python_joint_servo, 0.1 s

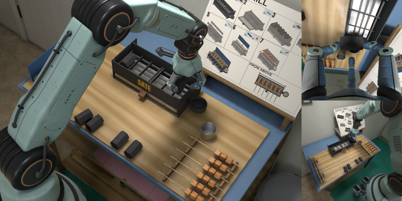R joints 13 33 93 4 44 3, 522 -115 169, 4 1 -100, 95 -32 4, 51, tips 0 -38 146, 33 19 146, -22 12 143. Torso joints 281. Base. Camera -260 -525 1242, 49 34 -80, 58 -82 0
arm.servo_j([0.222, 0.571, 1.627, 0.072, 0.776, 0.059])
arm.gripper.move(0.051)
arm.move_thumb(0.000, -0.038, 0.146)
arm.move_index(0.033, 0.019, 0.146)
arm.move_middle(-0.022, 0.012, 0.143)
torso.move(0.281)
base.move(0.000, 0.000, 0.000)

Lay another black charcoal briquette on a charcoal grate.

arm.servo_j([0.201, 0.627, 1.554, 0.058, 0.790, 0.234])
arm.gripper.move(0.036)
arm.move_thumb(0.000, -0.028, 0.144)
arm.move_index(0.025, 0.007, 0.143)
arm.move_middle(-0.021, 0.012, 0.143)
